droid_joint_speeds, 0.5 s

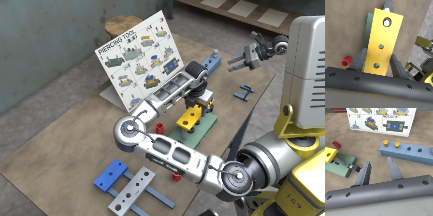R joints 88 70 -77 116 -80 45 -7, 490 -170 159, 52 64 -57, 78 -63 0, 40. L joints 105 40 -86 116 -75 87 11, 377 91 129, 7 -17 -98, -91 -40 0, 56. Torso joints 353. Base. Camera -149 555 879, 58 -35 -73, -51 -86 0

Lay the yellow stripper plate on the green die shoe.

[0.00, 0.00, 0.00, 0.00, 0.00, 0.00, 0.00, 0.64, -0.19, 0.03, -0.12, 0.10, -0.24, -0.16, 0.04, 0.59, 0.000, 0.000, 0.000, 0.000]
